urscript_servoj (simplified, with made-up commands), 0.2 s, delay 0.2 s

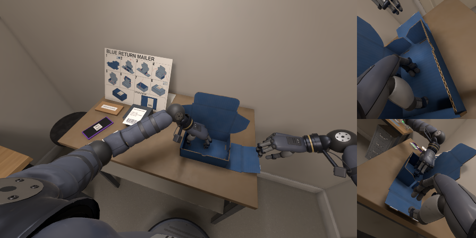R joints 33 49 -33 86 109 -78 -77, 485 -230 82, -1 31 -95, -1 95 31, 20, tips 15 30 123, 23 65 125, 6 65 124, -10 40 65, -21 39 59. L joints 37 26 -48 93 65 -69 -37, 493 41 17, 1 0 -100, -19 98 -1, 57, tips 16 -9 124, 24 -82 125, 6 -80 125, -10 -41 64, -22 -39 58. Torso joints 724. Base. Head 17 49. Camera 120 23 614, 63 20 -75, 30 -96 0
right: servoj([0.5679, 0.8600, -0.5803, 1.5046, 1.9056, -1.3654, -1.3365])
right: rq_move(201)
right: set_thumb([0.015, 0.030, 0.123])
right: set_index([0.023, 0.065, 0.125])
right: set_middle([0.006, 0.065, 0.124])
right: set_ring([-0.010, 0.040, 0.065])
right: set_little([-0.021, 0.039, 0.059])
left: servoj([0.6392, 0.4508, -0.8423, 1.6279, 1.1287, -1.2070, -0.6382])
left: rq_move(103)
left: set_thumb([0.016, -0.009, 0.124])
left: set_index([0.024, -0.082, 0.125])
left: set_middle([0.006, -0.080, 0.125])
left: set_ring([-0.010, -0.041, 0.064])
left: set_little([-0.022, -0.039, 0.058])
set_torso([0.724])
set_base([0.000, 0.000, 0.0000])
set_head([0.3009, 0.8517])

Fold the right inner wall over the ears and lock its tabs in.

right: servoj([0.5671, 0.8355, -0.5816, 1.4471, 1.9114, -1.3796, -1.3870])
right: rq_move(188)
right: set_thumb([0.015, 0.027, 0.124])
right: set_index([0.023, 0.067, 0.126])
right: set_middle([0.006, 0.067, 0.125])
right: set_ring([-0.010, 0.040, 0.066])
left: servoj([0.6215, 0.4474, -0.8501, 1.5949, 1.1268, -1.1860, -0.6674])
left: rq_move(110)
left: set_thumb([0.016, -0.012, 0.124])
left: set_index([0.024, -0.082, 0.126])
left: set_middle([0.006, -0.081, 0.126])
left: set_little([-0.021, -0.039, 0.058])
set_torso([0.723])
set_base([0.000, 0.000, -0.0003])
